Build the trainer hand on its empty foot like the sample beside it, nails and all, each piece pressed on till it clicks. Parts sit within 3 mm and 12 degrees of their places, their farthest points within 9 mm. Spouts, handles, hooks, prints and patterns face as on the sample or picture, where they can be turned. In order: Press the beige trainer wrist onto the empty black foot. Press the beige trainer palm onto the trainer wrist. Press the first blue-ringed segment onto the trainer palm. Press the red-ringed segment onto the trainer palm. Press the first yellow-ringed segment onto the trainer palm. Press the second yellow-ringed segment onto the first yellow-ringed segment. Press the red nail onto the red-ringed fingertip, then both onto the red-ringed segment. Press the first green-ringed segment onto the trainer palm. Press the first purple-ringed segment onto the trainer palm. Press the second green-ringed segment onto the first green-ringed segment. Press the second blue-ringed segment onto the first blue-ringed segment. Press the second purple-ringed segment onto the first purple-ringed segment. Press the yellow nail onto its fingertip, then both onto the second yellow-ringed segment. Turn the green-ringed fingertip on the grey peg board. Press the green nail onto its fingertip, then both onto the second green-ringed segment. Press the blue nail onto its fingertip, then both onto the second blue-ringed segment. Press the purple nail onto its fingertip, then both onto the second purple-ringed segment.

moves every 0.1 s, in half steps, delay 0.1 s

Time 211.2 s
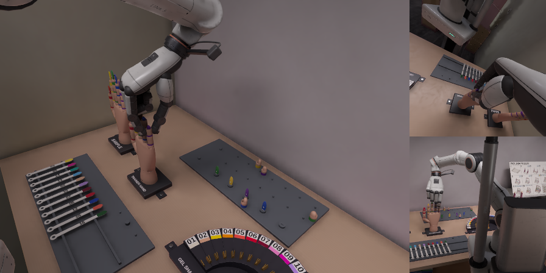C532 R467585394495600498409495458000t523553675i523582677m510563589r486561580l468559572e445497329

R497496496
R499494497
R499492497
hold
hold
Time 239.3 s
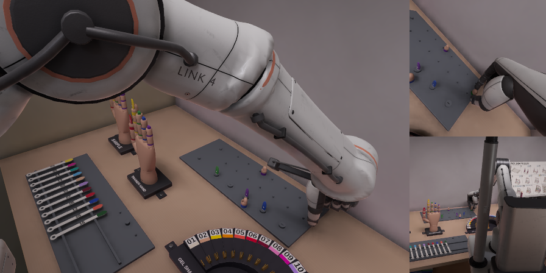C532 R571629366502600503555496584008t521545677i522587678m509562606r486557594l470556584e478506299

R498500499t501505500i501495500
Rt501503499i501496499
Rt501508497i501491497m500500496r500501497l500500497
Rt501514496i502486495m500499495r500500496l501500496
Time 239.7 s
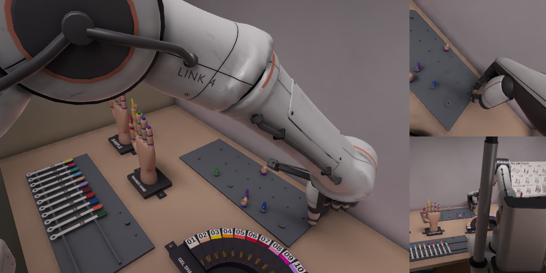C532 R571629366502600503555496584003t521548677i523584679m509562605r486557594l470556584e479506300

Rt502515495r500500496
Ri502486495m500500495r500500496l501501496
Rm500500495r500500496
Rr500501496l501501497
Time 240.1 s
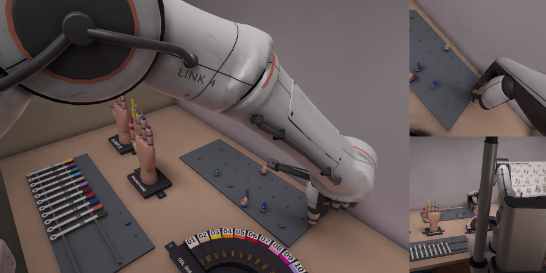C532 R571629366502600503555496584002t521549676i522582678m509562599r486557588l470557579e479506300

R499496497m500500496r500501496l500501497
R499484497500502500500m500500496r500501496l500501497
R498472499499506502500
R500472500496516503500m500500496r499501496l500501497
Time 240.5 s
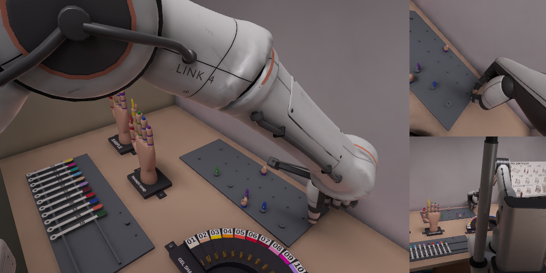C532 R571627366502600503556496583002t521549676i522582678m509562594r486558584l470558575e478505299

R498482499496524505500
R498486499496528505500m500501497r499502498
R500488500494530504500
R499490502494528504500m500502498r500502499l500501499
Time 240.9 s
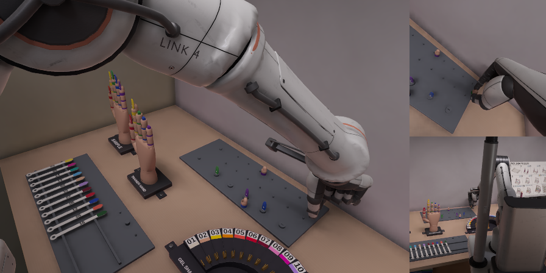C532 R571624366498600500570501571002t521549676i522582678m509563591r486559580l469559573e475501301

R500490500494528504500
R501490498496528505500
R500492500496528503500
R498492499496530503500
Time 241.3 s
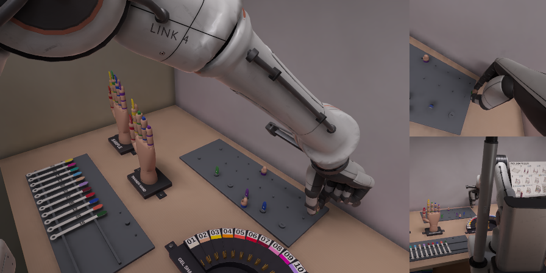C532 R571622366494600498584506554003t521549676i522582678m509564589r486560580l469560572e473500303

R498492499496534505500
R501492498496538505500
R499494497496544503500
R496492498497550501500
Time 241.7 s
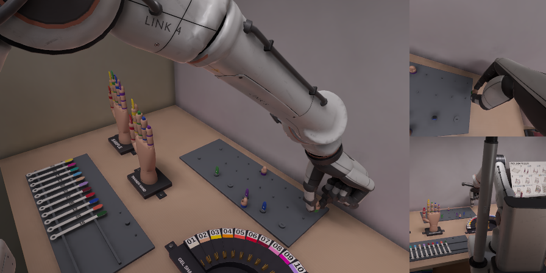C532 R571621366491600498595510529003t521549676i522582678m509564589r486560580l469560572e471500306

R499492497498554499500
R497498496497558496500
R495508496497560496500
R496510500497562492500
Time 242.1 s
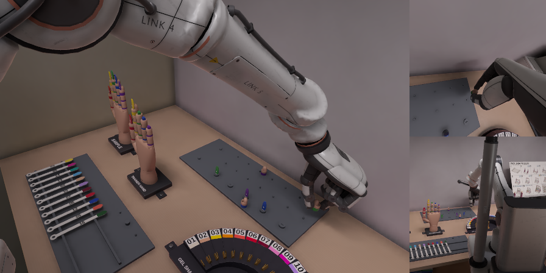C532 R571620365491600502599509488003t521549676i522582678m509564589r486560580l469560572e469501311

R496512500493560490500
R494512499492556489500
R494514499491550491500
R494518499492540494500
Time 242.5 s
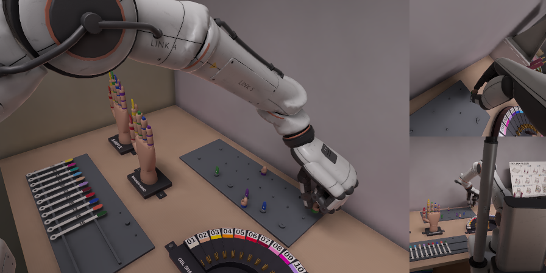C532 R571622365500600501584501446003t521549676i522582678m509564589r486560580l469560572e469509319

R496518500494530495500
R496512498496518498500
hold
hold
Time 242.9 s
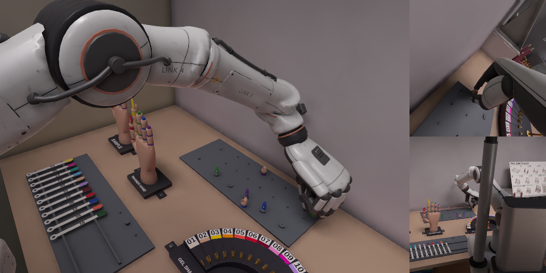C532 R571625366503600497572496431003t521549676i522582678m509564589r486560580l469560572e470519324

hold
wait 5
R500498496
hold
hold
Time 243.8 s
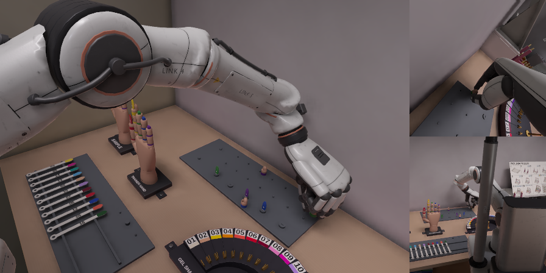C532 R571626366502600497573496431003t521549676i522582678m509564589r486560580l469560572e470520324

hold
R501502498498500499500
R501508498
R499512497499498497500
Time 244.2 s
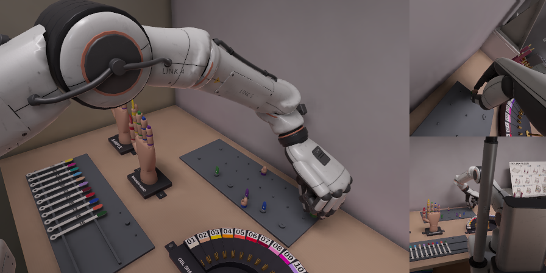C532 R571626365502600496573496431003t521549676i522582678m509564589r486560580l469560572e470520324

R499510497499498497500
R498508499
R500506500
R499502497
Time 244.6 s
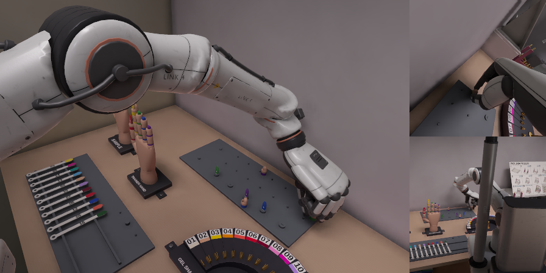C532 R571629365503600495573494432003t521549676i522582678m509564589r486560580l469560572e471522325

hold
hold
hold
hold
hold
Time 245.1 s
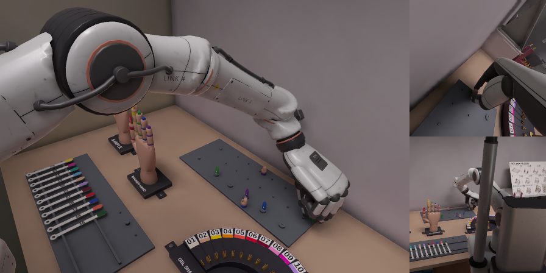C532 R571629365503600496573494432003t521549676i522582678m509564589r486560580l469560572e471522325

hold
Rt501510497i502490497
Rt500503499i500497499
Rt500499500i500501500
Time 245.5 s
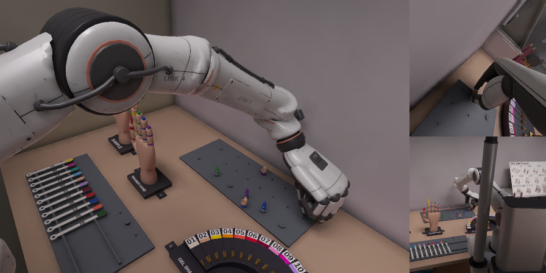C532 R571629365503600496573494432004t521548676i523582678m509564589r486560580l469560572e471522325

Rt500499500
Rt500498500i500502500
Rt500497500i499502500
Rt500495500i499506500m500500503r500499502l500499502
Rt500494501m500497506r500499505l501498505
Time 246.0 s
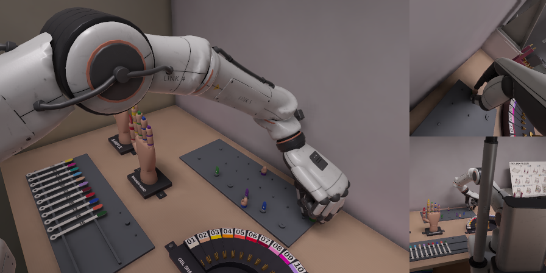C532 R571629365503600496573494432007t521546676i522585678m509564589r486560580l469560572e471522325

Rt500494501m500498511r500499505l501497508
Rm500499505r500498509l501498504
Rt501496500m500500503l501497505
Rm499500503r500499507l501498504
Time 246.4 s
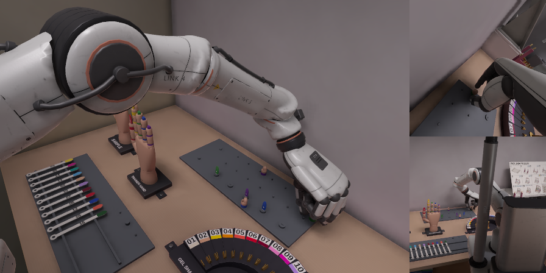C532 R571629365503600496573494432014t521541677i522591678m509562598r486559586l469557579e471522325

Rr500500503
Rr500500503l501500502
Rt500498501m500500503l500501502
Rt500499501m500500503
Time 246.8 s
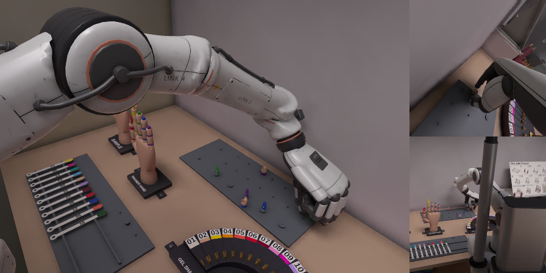C532 R571629365503600496573495432015t522540676i522591678m509562601r486557593l470555583e471522325

Rm500500503
Rm500501503
R499492497t500504500i501497500m499501502l501500500
R499476497t500504499i501496499r500500499
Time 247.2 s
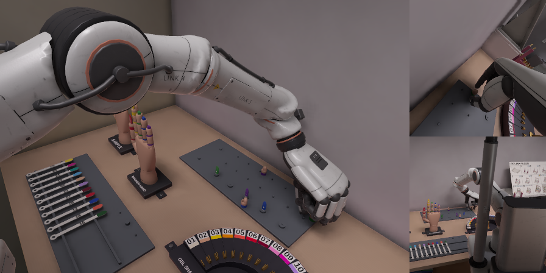C532 R571629365503600496573495432015t522540677i522591678m509562605r486557594l469556585e471522325

R498458499t500509498i501492498m499500497r500500496l501500497
R497448501t501512497i502488497m500500495l501500496
R487452505500496500500t500501501i500499501m500500501r500500501l500500501
R469462519498492499500t500499502i500502502
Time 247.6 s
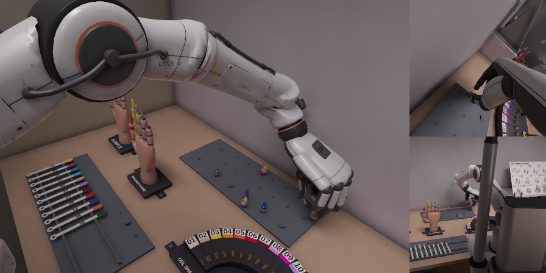C532 R570620366504600496573494432000t522551675i524580676m508562601r486557591l470556581e469518324

R449472534498484499500t499494502i499505502
R427476548498472499500t500505499i501494499m500500499r499500499l500500499
R415478553499458497500t500502500i500499500m500500501r499500500l501500500
R417482554498446495500i499500500m500500501
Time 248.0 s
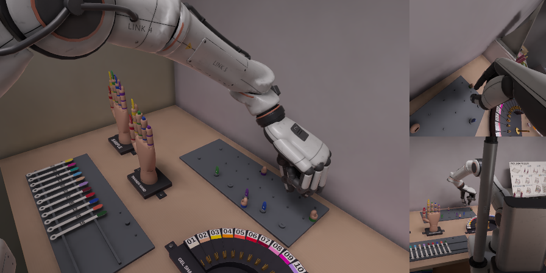C532 R558615375506600495584493446002t522549676i524582678m508562604r486557593l470556584e462507325

R422488549497440496500m501500501r500500501l500500501
R428492546499436497500
R432494541502436496500
R432494541504436497500
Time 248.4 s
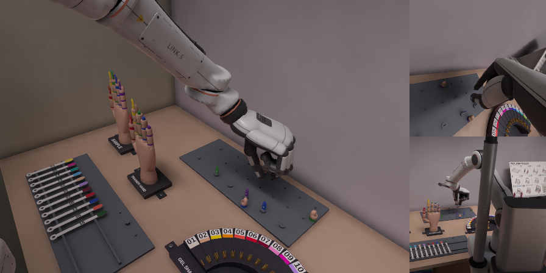C532 R542612386511599497599489490003t522549677i523584678m509562606r486557594l469555585e450492321

R428496546504436497500
R420498553504440497500
R415502555504448497500
R419506550503462499500
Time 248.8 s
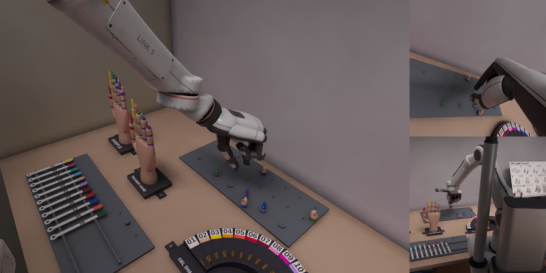C532 R525612397514599504593485535003t522549677i523584678m509562606r486557594l469556585e443484317

R434512542502476501500
R457514531502486501500
R476514518502492501500
R490508507
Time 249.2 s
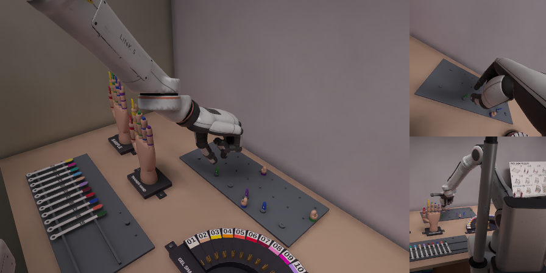C532 R512615406514599507585485550003t522549677i523584678m509562606r486557594l469556585e439483318

hold
hold
hold
hold
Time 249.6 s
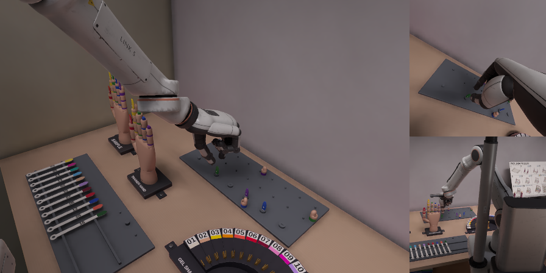C532 R512616406513599507585485551003t522549677i523584678m509562606r486557594l469556585e439483319

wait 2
R499502497
R499508497
R499512497502500501500
R498514499
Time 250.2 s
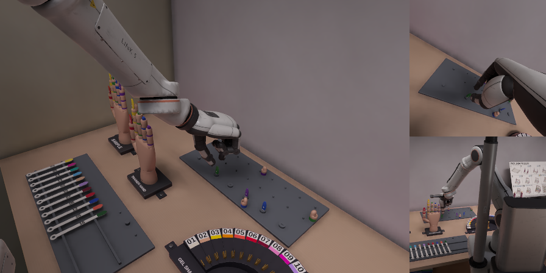C532 R512618406513599507585485551003t522549677i523584678m509562606r486557594l469556585e439484320

R499518497
R499520497
R499516497
R498512499
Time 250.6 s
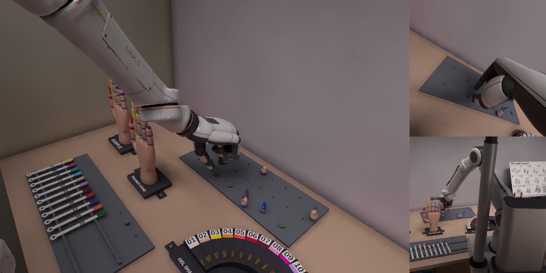C532 R511622406513599508585485551003t522549677i523584678m509562606r486557594l469556585e441486321

R498510499
R499510497t500504500i500497500
Rt500506500i500495500
R499500497t499506500
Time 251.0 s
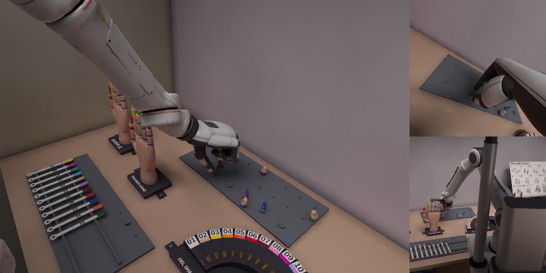C532 R511625406513599508585485551000t522551677i523582678m509562606r486557594l469556585e441488323

Rt500506500i501495500
R499500497t500505500i501495500
Rt500504500i501495500
Rt500505498i500495498m500500499r500500499l501500499
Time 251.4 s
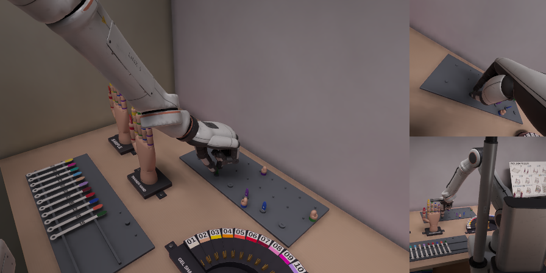C532 R511625406513599508585485551000t521557677i523577679m509562605r486557594l469556585e441488323

Rt501510496i501490496m500500495r500500496l501501496
Rt502515494i503486494
Rm500500495r500500496l501501496
Ri502486495m500500496r500500496l501501497
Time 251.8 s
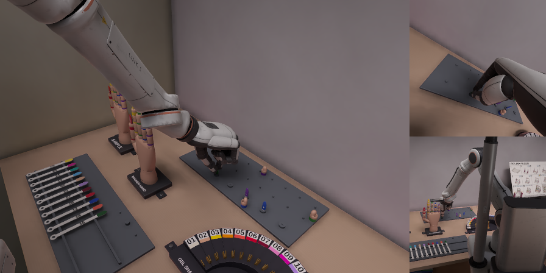C532 R511625406513599508585485551000t522558676i524576678m509562601r486557590l470556581e442488323

Rm500500496r500501496l501501497
R499494497m500500496r500501496l500501497
R499492497m500500496r500501496l500501497
R499488497m500500496r500501496l500501497
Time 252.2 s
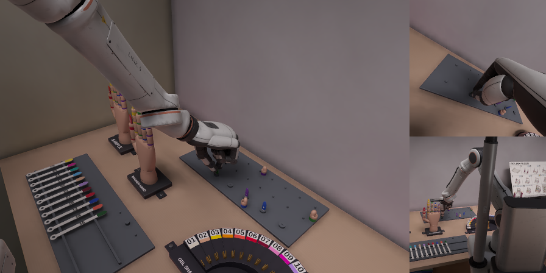C532 R511625406513599508585485551000t521558676i523576678m509562596r486558586l470558577e441488323

R501482498m500500496r500501496l500501497
R501470498m500500496r500501497l500501497
R503460495499498502500m500501497r500501497
R512450488496494505500
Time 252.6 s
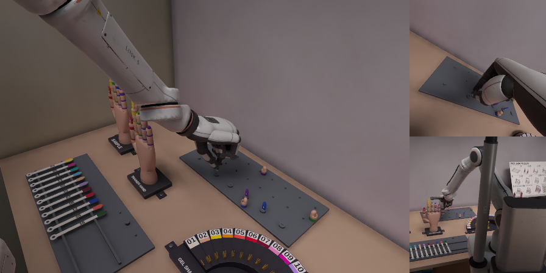C532 R512620406513599508585485551000t521558676i523576678m509562591r486559581l469559573e440486321

R524446482495490506500m500501498r499502499
R529454480497490507500
R528468478497490507500
R525480479495492506500
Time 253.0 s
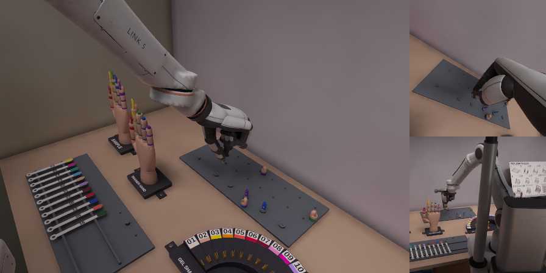C532 R517610403508600505582490556000t521558676i523576678m509564589r486560580l469559573e441481315

R523482484496492505500
R518486486496492505500
R518488484496492505500
R518490486496492505500
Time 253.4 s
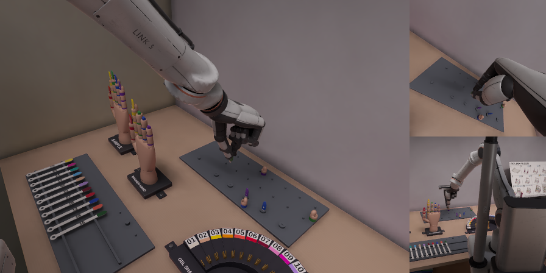C532 R521607400504600502579496562000t521558676i523576678m509564589r486560580l469559573e443480312

R518490486496492505500
R521490483495490506500
R521490483495486506500
R526492481494484508500
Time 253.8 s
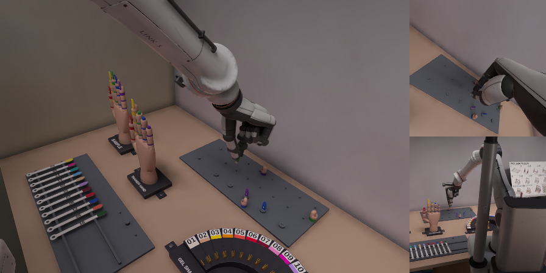C532 R526605397499600498574502567000t521558676i523576678m509564589r486560580l469559573e446481310

R530492479491480509500
R536490475491474509500
R545488470489468508500
R550492464492460507500
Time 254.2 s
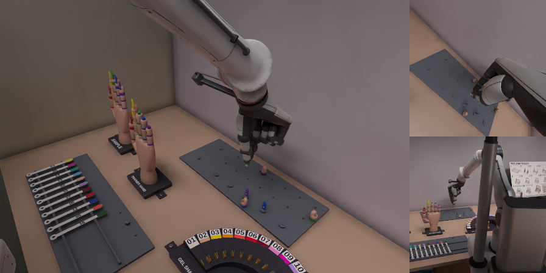C532 R533604392493599491561511579000t521558676i523576678m509564589r486560580l469559573e452484309

R554494459496456505500
R556496456502454501500
R554498455508456497500
R556504451515458496500
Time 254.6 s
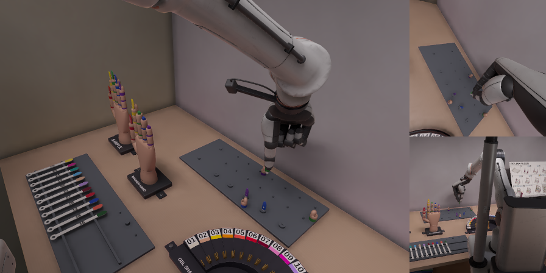C532 R545603384495599487532513594000t521558676i523576678m509564589r486560580l469559573e462491307

R560506448521460497500
R567514441526460497500
R577522434529464498500
R577532434524472500500
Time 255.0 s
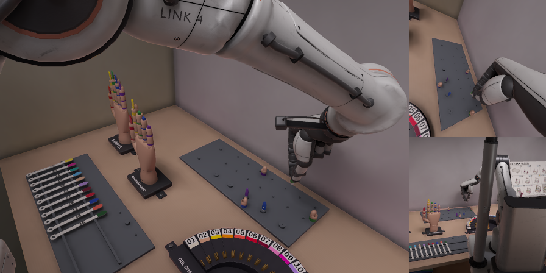C532 R559605374500600504501496600000t521558676i523576678m509564589r486560580l469559573e474500300

R565540446517480501500
R543544465510488502500
R521544479505494503500
R506530492
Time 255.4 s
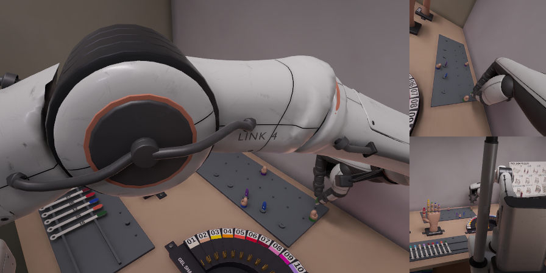C532 R572613365497599516488484598000t521558676i523576678m509564589r486560580l469559573e488521294

hold
R499500497499500497500
hold
hold
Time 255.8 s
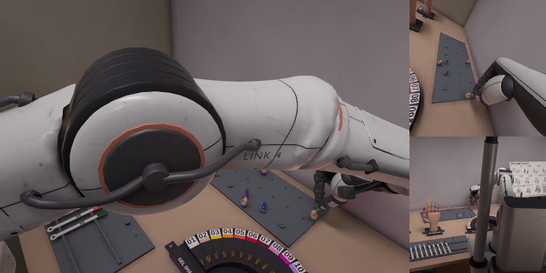C532 R572616364498599516487484598000t521558676i523576678m509564589r486560580l469559573e489525294

hold
hold
hold
R498498499
R497498501
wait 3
R496504498500498500500
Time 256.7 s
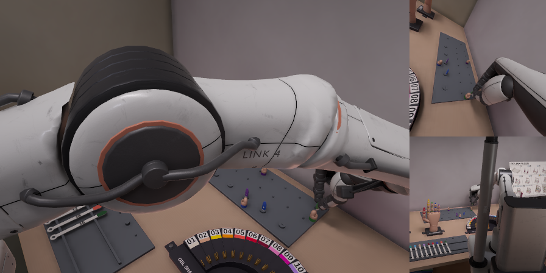C532 R572616365498599516487484598000t521558676i523576678m509564589r486560580l469559573e489525294

R496510498500494500500
R498516499499494502500
R497516501501496503500
R497514501
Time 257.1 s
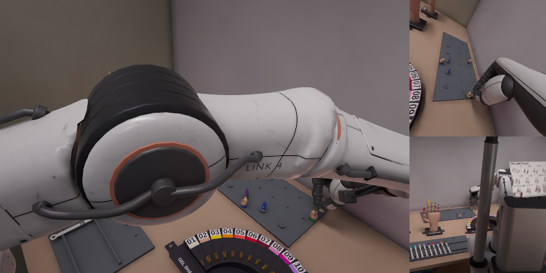C532 R572619365496599515484484597000t521558676i523576678m509564589r486560580l469559573e490528294

R498510499
R499508497
hold
R499504497
